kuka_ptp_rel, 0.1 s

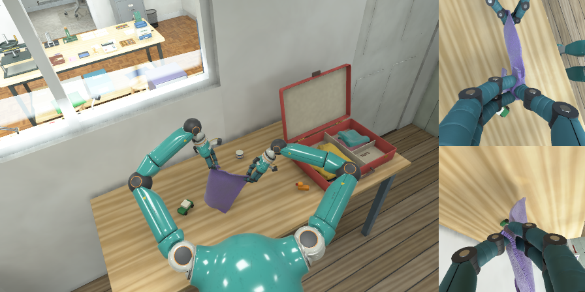R joints 125 74 -82 106 -52 60 55, 491 -61 234, 2 60 -80, -100 2 -1, 0, tips 0 -7 146, 12 3 146, -12 6 147. L joints 138 63 -71 87 -55 99 -116, 476 92 366, 0 -27 -96, -100 0 -1, 0, tips 0 12 145, 12 -2 147, -12 -2 146. Torso joints 396. Base. Camera -478 44 1334, 74 1 -67, -7 -99 -9

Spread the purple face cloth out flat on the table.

R: PTP_REL {A1 1.44, A2 -0.10, A3 -0.15, A4 -0.78, A5 -0.36, A6 2.44, A7 0.93}
L: PTP_REL {A1 -0.84, A2 0.93, A3 0.33, A4 0.83, A5 0.39, A6 -1.25, A7 -0.41}
